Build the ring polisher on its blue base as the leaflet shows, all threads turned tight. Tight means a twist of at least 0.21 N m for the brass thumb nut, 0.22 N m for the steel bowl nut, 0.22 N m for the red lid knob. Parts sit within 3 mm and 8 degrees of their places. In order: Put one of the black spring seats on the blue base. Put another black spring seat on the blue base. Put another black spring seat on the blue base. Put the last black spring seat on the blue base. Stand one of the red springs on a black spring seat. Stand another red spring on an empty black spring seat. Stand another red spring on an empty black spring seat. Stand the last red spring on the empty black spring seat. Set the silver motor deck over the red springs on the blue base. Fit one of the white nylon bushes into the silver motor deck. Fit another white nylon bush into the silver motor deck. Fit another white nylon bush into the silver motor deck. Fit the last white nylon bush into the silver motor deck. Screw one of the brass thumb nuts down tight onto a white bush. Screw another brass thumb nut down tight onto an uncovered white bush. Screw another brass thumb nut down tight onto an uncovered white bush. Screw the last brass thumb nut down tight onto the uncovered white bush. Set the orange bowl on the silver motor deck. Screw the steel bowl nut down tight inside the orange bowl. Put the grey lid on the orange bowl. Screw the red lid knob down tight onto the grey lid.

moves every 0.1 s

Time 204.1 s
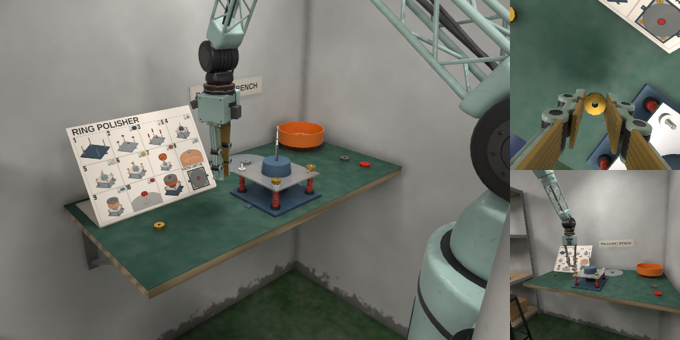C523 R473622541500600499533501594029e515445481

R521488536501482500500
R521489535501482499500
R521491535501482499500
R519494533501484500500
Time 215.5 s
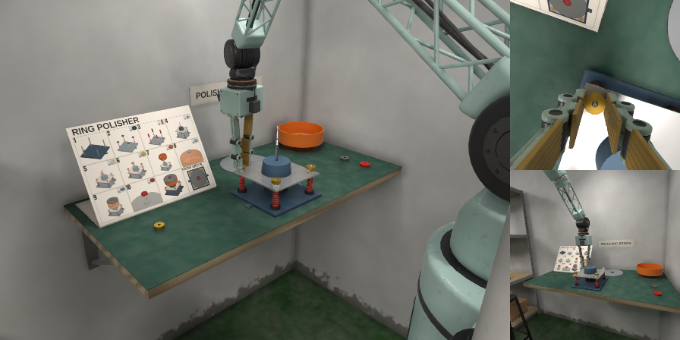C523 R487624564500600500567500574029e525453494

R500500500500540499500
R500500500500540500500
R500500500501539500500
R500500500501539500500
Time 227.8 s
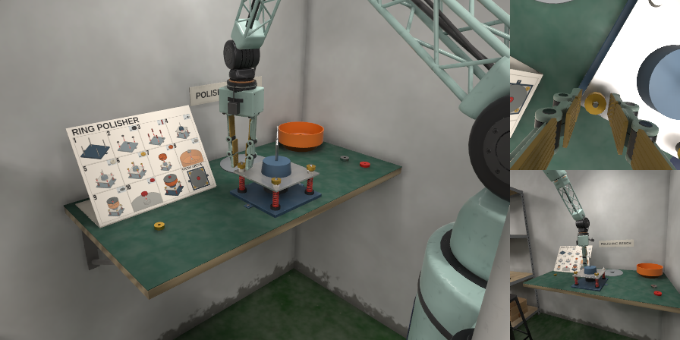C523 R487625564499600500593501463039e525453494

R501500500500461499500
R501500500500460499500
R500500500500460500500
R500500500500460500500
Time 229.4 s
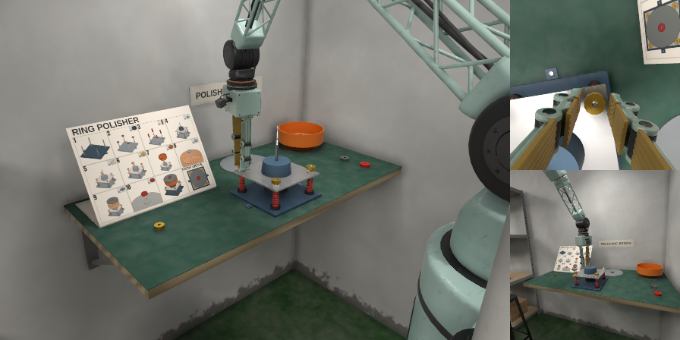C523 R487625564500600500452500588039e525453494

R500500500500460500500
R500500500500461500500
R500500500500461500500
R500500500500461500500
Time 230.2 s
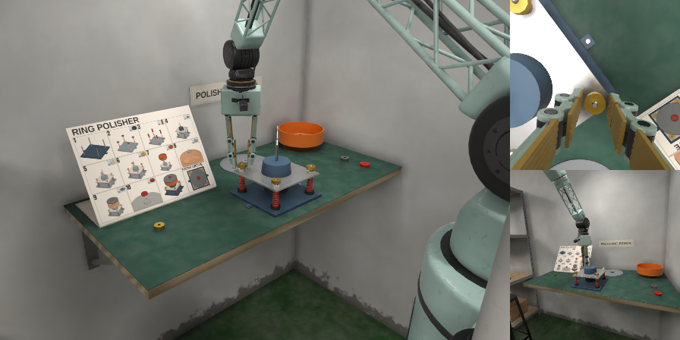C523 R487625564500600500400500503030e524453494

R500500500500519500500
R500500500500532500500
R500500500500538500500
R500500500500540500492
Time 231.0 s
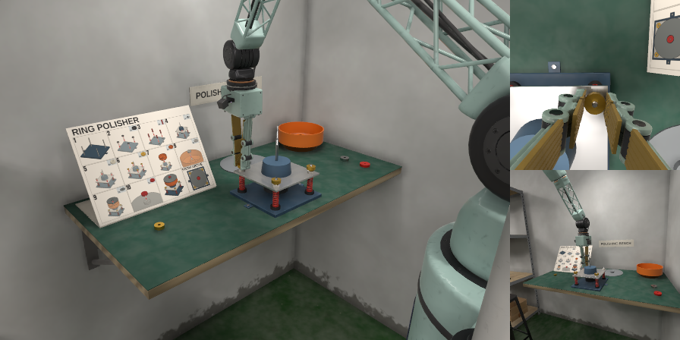C523 R487625564500600500452500588028e525453494

R500500500500540500500
R500500500500540500500
R500500500500540500500
R500500500500540500500
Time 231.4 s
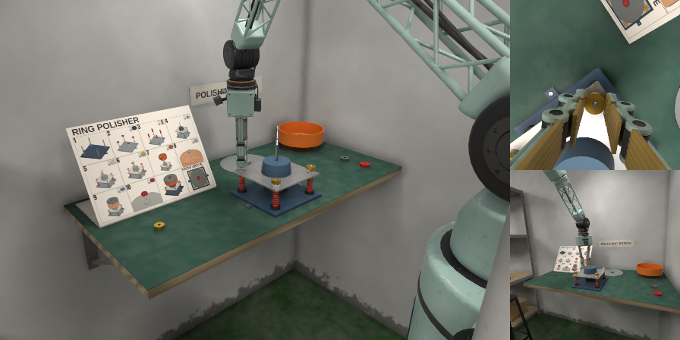C523 R487625564500600500512500599028e525453494

R500500500500540500500
R500500500500540500500
R500500500500540500500
R500500500500540500500
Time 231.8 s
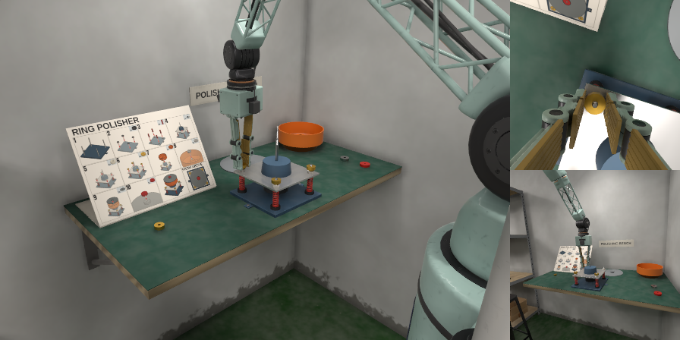C523 R487625564500600500567500574028e525453494

R500500500500540500500
R500500500500540500500
R500500500500540500500
R500500500500540500500
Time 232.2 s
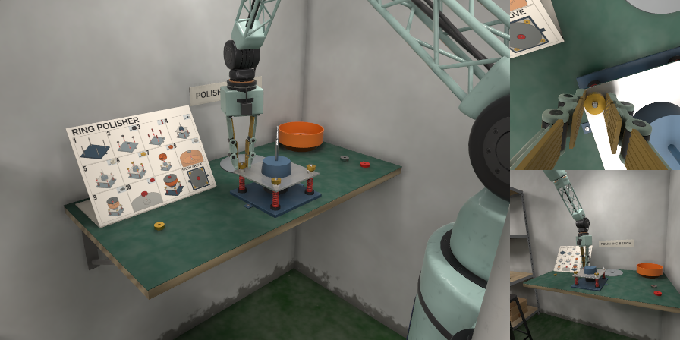C523 R487625564500600500598500521028e525453494

R500500500500536500500
R500500500500529500500
R500500500500520500500
R500500500500509500500
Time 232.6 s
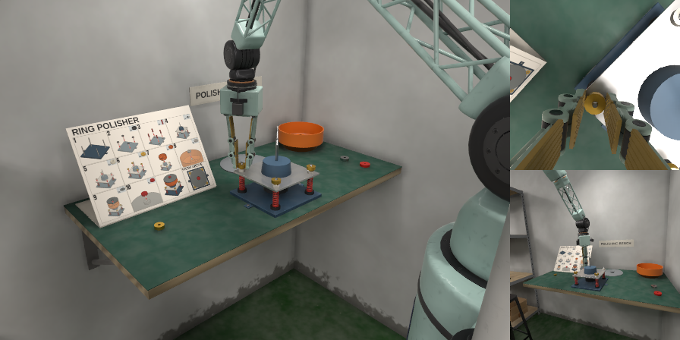C523 R487625564500600500597500477028e525453494

hold
hold
R500500500500508500500
R500500500500517500500
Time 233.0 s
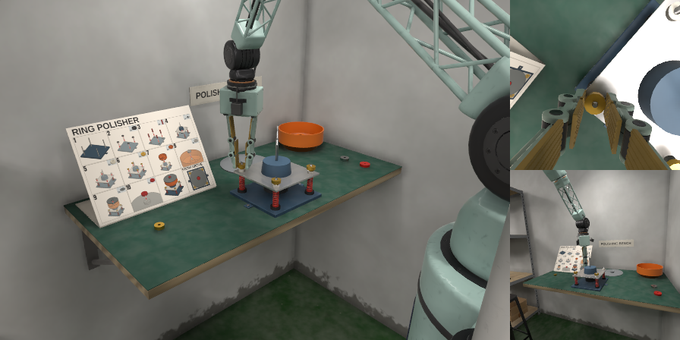C523 R487625564500600500595500470028e525453494

R500500500500525500500
R500500500500530500500
R500500500500533500500
R500500500500533500500
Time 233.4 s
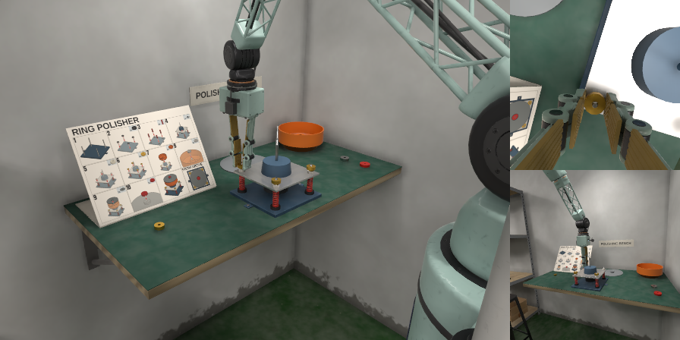C523 R487625564500600500574500433028e525453494

R500500500500533500500
R500500500500499500500
hold
hold
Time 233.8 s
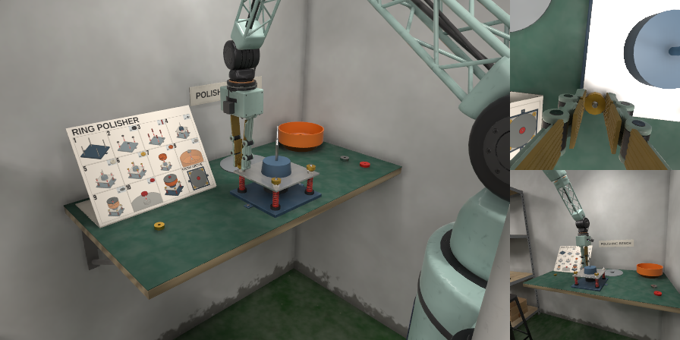C523 R487625564500600500566500425027e525453494

R500500500500500500504
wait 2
R500500500500509500500
R500500500500522500500
R500500500500522500500
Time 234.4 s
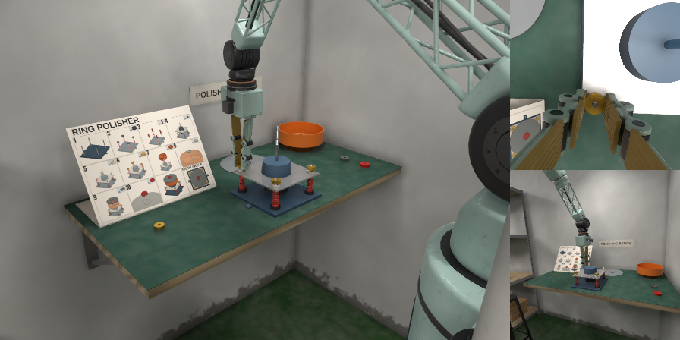C523 R487625564500600500554500416027e525453494

R500500500500511500500
hold
hold
R500500500500502500516
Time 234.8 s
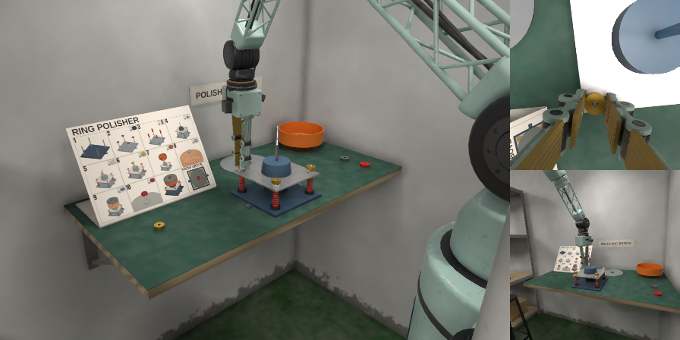C523 R487625564500600500547500412028e524453494

hold
hold
hold
hold
hold
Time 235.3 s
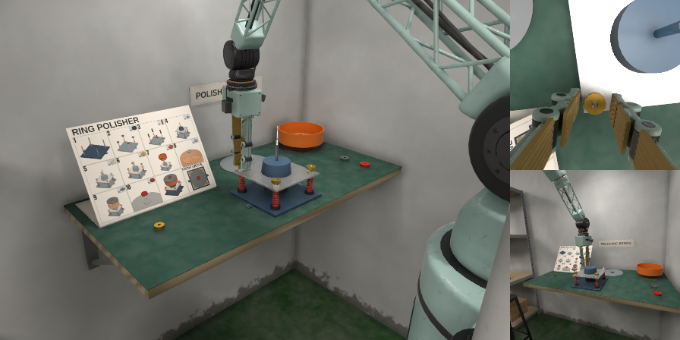C523 R487625564500600500546500411044e524453494

R500494500
R500488500
R499480498500498500500
R496477496499495500500
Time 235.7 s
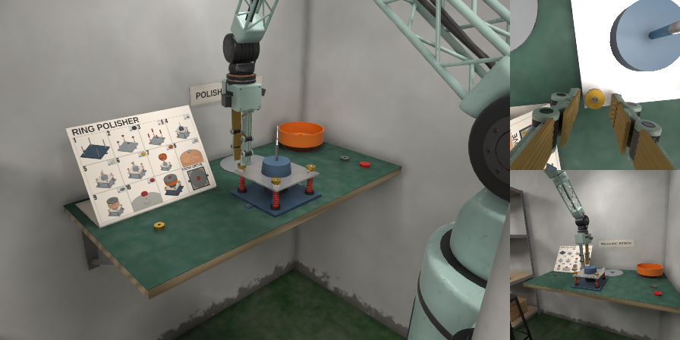C523 R486619564500600500547501412044e525450492

R488483488499490500500
R480495481500486500500
R474503475500484499500
R473505474500483499500
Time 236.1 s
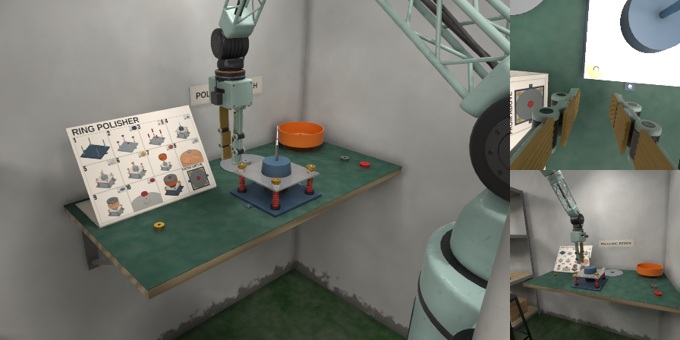C523 R477616555500600500565500424044e521446486

R474509474500483500500
R475510475499483500500
R474510476499482500500
R474512475499482501500
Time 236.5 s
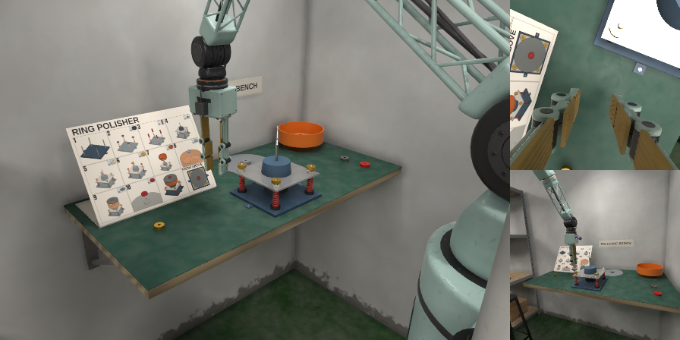C523 R466621544501600500583500445044e512447481

R475512475499483501500
R475512475500483501500
R475513475500483501500
R475514475499483500500
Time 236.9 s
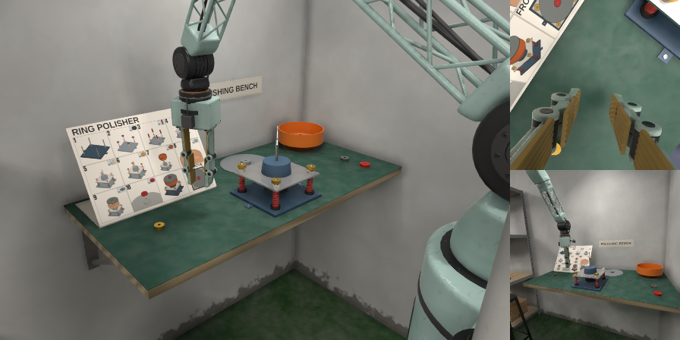C523 R455626533501600501595500469044e503449476

R475513476499483500500
R475513476500482501500
R475513475500482501500
R475514476499483501500
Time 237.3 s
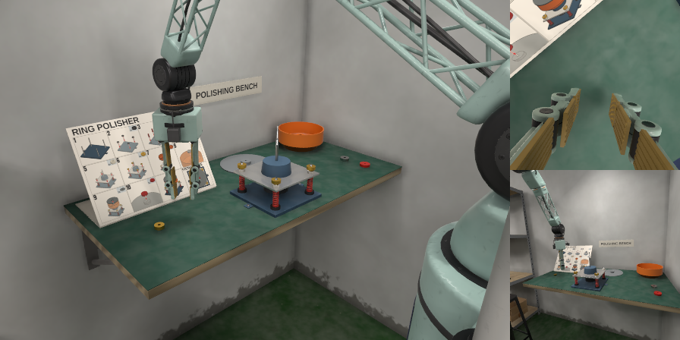C523 R443632522501600501600499496044e494453471

R475515476499483501500
R476515476500483501500
R476514477500483501500
R478513478499484501500
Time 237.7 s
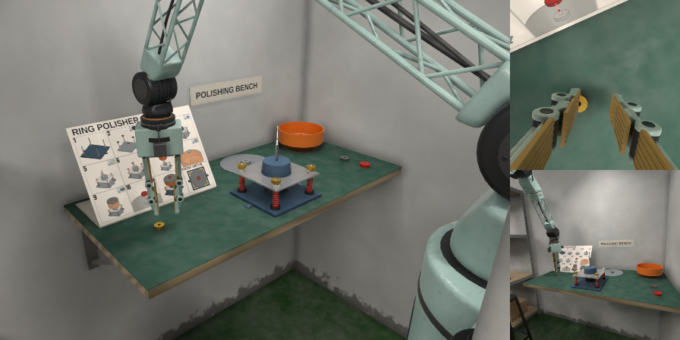C523 R433639512501600500598499522044e485458466

R484510483499489501500
R489507489500493501500
hold
R499501499
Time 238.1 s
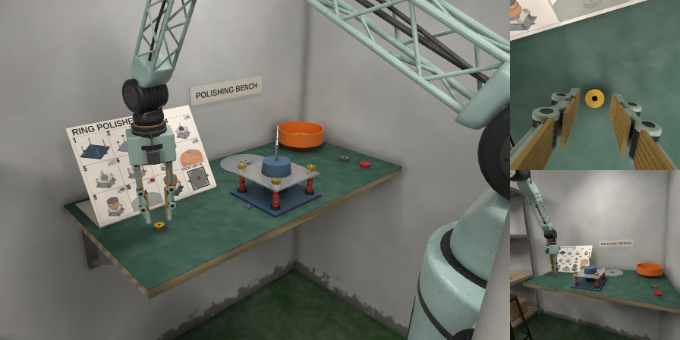C523 R429642508500600501595499531044e481460464

hold
hold
R500503500
R499507500
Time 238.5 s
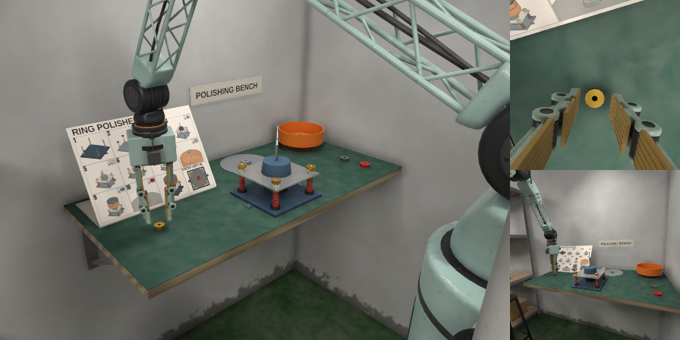C523 R429642508500600500595500531044e481461464

R499513500
R500517500
R501515500500499500500
R500509500
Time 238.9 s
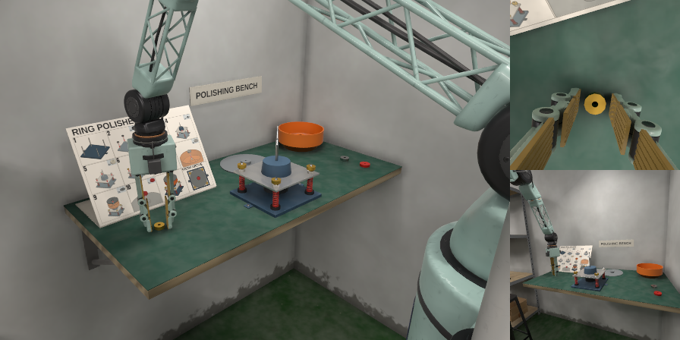C523 R429649508500600500595500531044e479465466

hold
R500501500
hold
R500500500500500500472
hold
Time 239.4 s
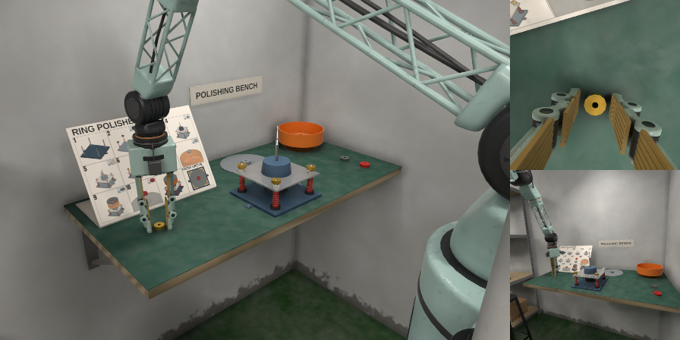C523 R429649508500600500595500531044e479466466

hold
hold
hold
hold
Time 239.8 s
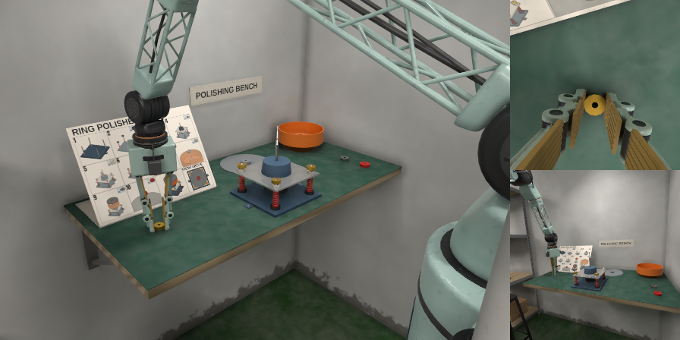C523 R428649508500600500595500531028e479466466

hold
hold
R504497503500498500500
R508493507500496500500
R515486514499491500500
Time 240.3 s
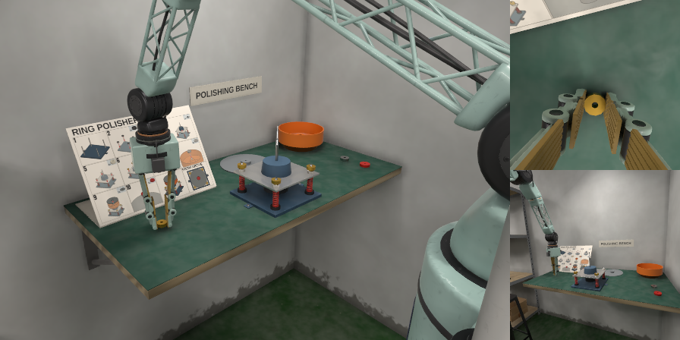C523 R431647510500600500593500536028e480465466

R521482520499486500500
R526479524499484500500
R527479525500484500500
R527479527500483499500
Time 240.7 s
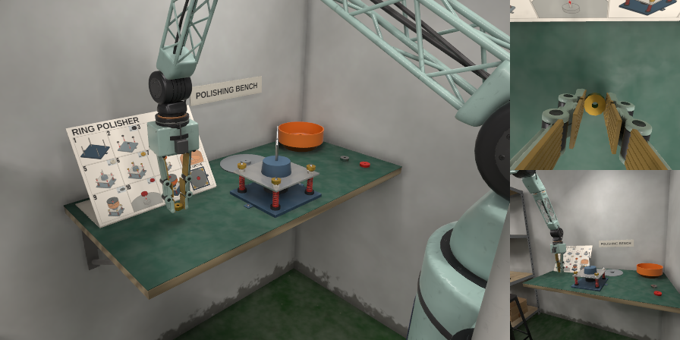C523 R442638520499600500582501558028e490458472

R528480527500482499500
R529482527501482499500
R529482527501483499500
R529483528501483499500
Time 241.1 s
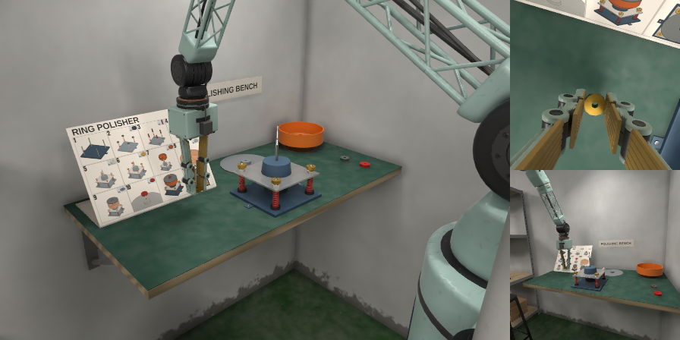C523 R455630532499600500563501578028e501452477

R529485528500483499500
R529485528500483499500
R529485529501483499500
R530487529501483499500
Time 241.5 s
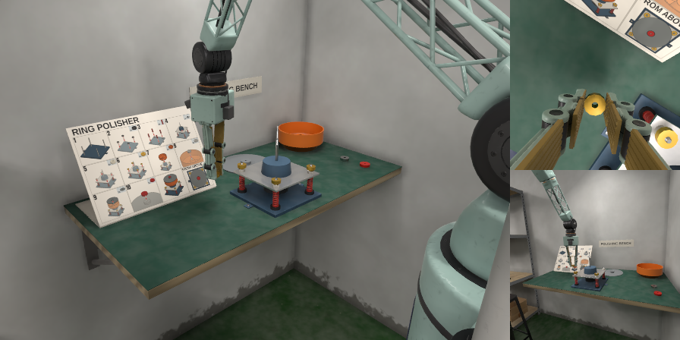C523 R468623545499600499540501592028e511449482

R530488528501483499500
R530488529500483499500
R531488529500483499500
R530490530501483499500
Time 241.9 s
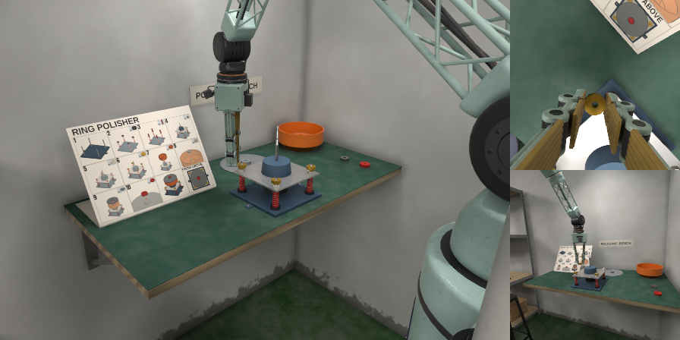C523 R482618558500600499514501599028e521447488

R531491529501483499500
R531492530501482500500
R531493529501482500500
R531495529501483500500
